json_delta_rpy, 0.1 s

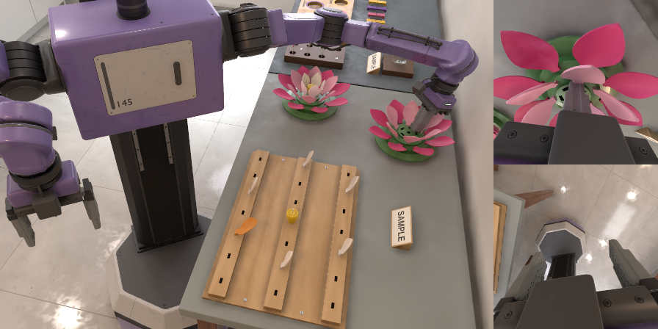R 421 -213 234, 0 0 -100, 0 -100 0, 94. L 227 686 45, -1 -24 -97, 100 -7 1, 0. Base. Camera 958 -93 840, -66 25 -70, 35 94 1

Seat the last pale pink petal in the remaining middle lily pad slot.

{"left": {"position": {"x": -0.1, "y": -0.2, "z": -0.6}}}
